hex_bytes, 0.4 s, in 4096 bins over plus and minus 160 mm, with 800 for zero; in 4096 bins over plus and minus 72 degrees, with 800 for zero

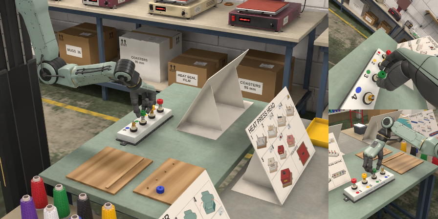R -109 889 1827, 1 100 -1, 54 0 84, 31, tips 20 32 149, 31 81 150, 8 82 150, -14 48 79. Base. Camera 988, -1 43 90, 100 2 0

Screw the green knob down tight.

7F18068027F68054ACB9F800800800800800800800800800800800800800800800
